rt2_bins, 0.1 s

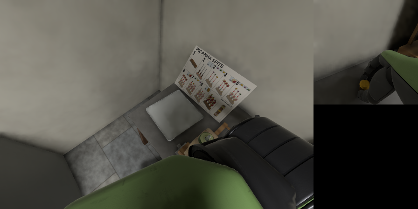R 121 -703 21, 34 -24 -91, -57 -82 0, 20, tips 15 29 125, 24 64 125, 6 64 125, -10 40 66. Base. Camera 111 -27 834, 46 -20 -87, -40 -92 0

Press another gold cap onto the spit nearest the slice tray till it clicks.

0 128 128 128 128 128 128 248 129 131 127 128 127 128 128 126 127 128 128 128 128 128 128
